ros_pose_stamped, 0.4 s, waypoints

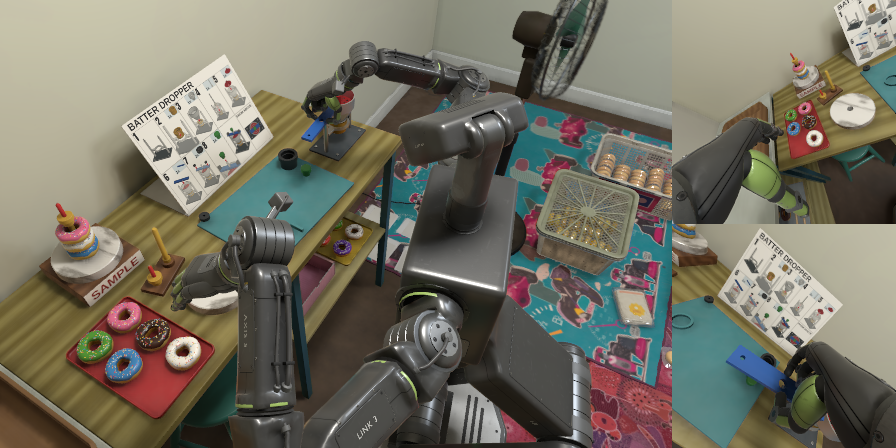R 430 -400 996, 1 4 -100, 99 -13 1, 15, tips 17 26 107, 18 66 108, 6 45 62, -10 43 56, -22 42 51. L 373 255 1115, 0 0 -100, -100 0 0, 96, tips 15 12 123, 21 -106 124, 4 -106 125, -13 -107 122, -28 -104 102. Base. Camera 51 626 1791, 22 -64 -74, -95 -30 -1
right_pose: {position: {x: 0.4302, y: -0.3999, z: 0.9964}, orientation: {x: -0.752, y: -0.658, z: -0.018, w: 0.011}}
right_gripper: {position: 0.0147}
right_thumb: {thumb_x: 0.0172, thumb_y: 0.0258, thumb_z: 0.1071}
right_index: {index_x: 0.0177, index_y: 0.0656, index_z: 0.1082}
right_middle: {middle_x: 0.0063, middle_y: 0.0454, middle_z: 0.0624}
right_ring: {ring_x: -0.0101, ring_y: 0.0434, ring_z: 0.0557}
right_little: {little_x: -0.0219, little_y: 0.0416, little_z: 0.0511}
left_pose: {position: {x: 0.3734, y: 0.2545, z: 1.1148}, orientation: {x: 0.708, y: -0.706, z: -0.001, w: 0.001}}
left_gripper: {position: 0.0960}
left_thumb: {thumb_x: 0.0151, thumb_y: 0.0120, thumb_z: 0.1231}
left_index: {index_x: 0.0211, index_y: -0.1057, index_z: 0.1242}
left_middle: {middle_x: 0.0040, middle_y: -0.1062, middle_z: 0.1253}
left_ring: {ring_x: -0.0125, ring_y: -0.1069, ring_z: 0.1216}
left_little: {little_x: -0.0281, little_y: -0.1044, little_z: 0.1022}
base: {forward: 0.0000, left: 0.0000, turn_left: 0.000}

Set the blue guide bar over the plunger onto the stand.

right_pose: {position: {x: 0.4432, y: -0.5597, z: 1.0431}, orientation: {x: -0.779, y: -0.627, z: 0.000, w: 0.002}}
right_gripper: {position: 0.0000}
right_thumb: {thumb_x: 0.0170, thumb_y: 0.0327, thumb_z: 0.1038}
right_index: {index_x: 0.0194, index_y: 0.0568, index_z: 0.1046}
right_middle: {middle_x: 0.0063, middle_y: 0.0447, middle_z: 0.0631}
right_ring: {ring_x: -0.0102, ring_y: 0.0437, ring_z: 0.0555}
right_little: {little_x: -0.0213, little_y: 0.0412, little_z: 0.0515}
left_pose: {position: {x: 0.3735, y: 0.2541, z: 1.1148}, orientation: {x: 0.708, y: -0.706, z: -0.001, w: 0.001}}
